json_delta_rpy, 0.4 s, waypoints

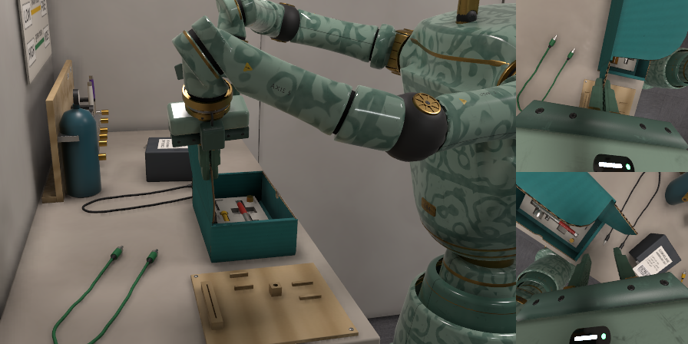R 597 -119 196, 19 8 -98, 79 -61 10, 42. L 662 183 181, -7 -37 -92, -100 0 8, 2. Base. Camera 786 1007 483, -22 -91 -34, -97 23 2

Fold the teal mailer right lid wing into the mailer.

{"right": {"position": {"x": 60.3, "y": -16.9, "z": 18.4}, "rotation": {"roll": 12.7, "pitch": 1.4, "yaw": 33.1}, "grip": 0.40}, "left": {"position": {"x": 0.5, "y": 0.2, "z": 0.0}, "rotation": {"roll": -0.1, "pitch": -0.1, "yaw": 0.0}, "grip": 0.00}, "base": {"forward": 0.0, "left": -0.1, "turn_left": 0.0}}
